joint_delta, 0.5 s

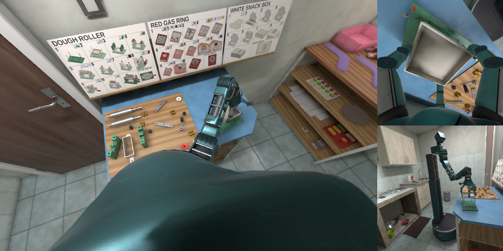R joints 41 33 84 -24 -85 -146, 442 -375 129, -1 0 -100, -18 98 1, 123, tips 0 -70 154, 60 35 153, -60 35 153. Torso joints 725. Base. Camera 91 -23 781, 45 -16 -88, -34 -94 0

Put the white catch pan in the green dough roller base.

R501472396488626557485t500511501i476485501m525485501 B500500500
